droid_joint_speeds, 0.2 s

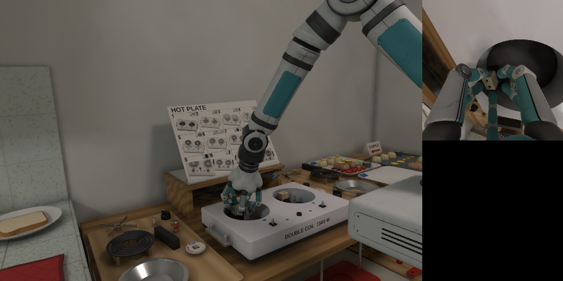R joints -23 29 119 -35 15 -52, 566 177 72, 36 -1 -93, -29 95 -12, 41, tips 0 -28 147, 26 -8 147, 16 22 146, -18 25 147, -26 -9 146. Torso joints 694. Base. Camera -144 675 446, 86 -49 -18, -50 -86 -5

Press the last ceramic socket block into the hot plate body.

[0.00, 0.00, 0.00, 0.00, 0.00, 0.00, 0.75, 0.000, 0.000, 0.000, 0.000, 0.000, 0.000, 0.000, 0.000, 0.000, 0.004, -0.005, 0.002, 0.000, 0.000, 0.000, 0.000, 0.000, 0.000, 0.00]
